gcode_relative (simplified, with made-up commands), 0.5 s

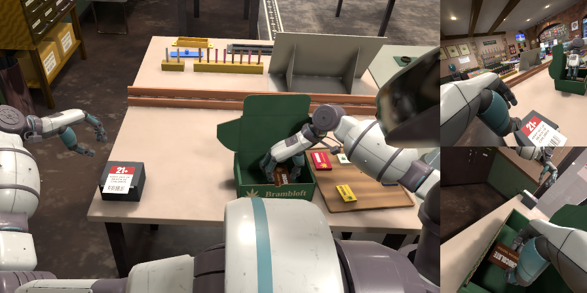R 737 43 830, 5 0 -100, -8 100 0, 49, tips 22 21 154, 30 90 155, 6 91 154. L 692 613 975, 15 -45 -88, -85 39 -34, 32, tips 21 -32 153, 30 -84 155, 6 -84 154. Base. Camera -138 244 1686, 76 0 -65, 2 -100 3

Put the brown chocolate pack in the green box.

T1 G91 G1 X0.0 Y0.6 Z-24.7 A0.0 B0.0 C0.0 S34.4
